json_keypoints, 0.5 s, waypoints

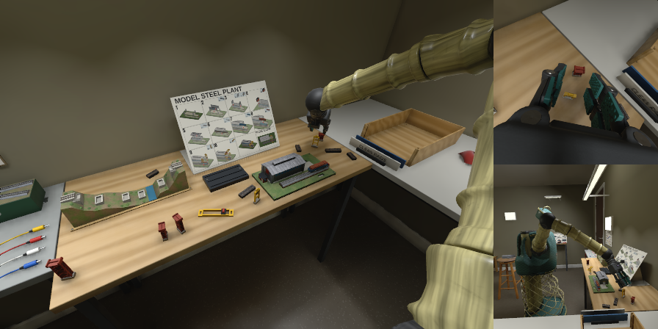R 827 -660 106, 44 -52 -73, -76 -65 0, 43. Base. Head -22 38. Camera 131 -33 573, 73 -30 -61, -38 -93 0
{"arm": {"points": [774.3, -597.7, 194.6, 851.0, -639.4, 106.3, 802.6, -680.5, 106.5]}, "base": [0.0, 0.0, 0.000], "head": [-0.385, 0.657]}

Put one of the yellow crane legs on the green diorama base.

{"arm": {"points": [774.3, -597.7, 153.4, 851.3, -638.6, 65.1, 803.3, -680.2, 65.3]}, "base": [0.1, 0.0, 0.000]}
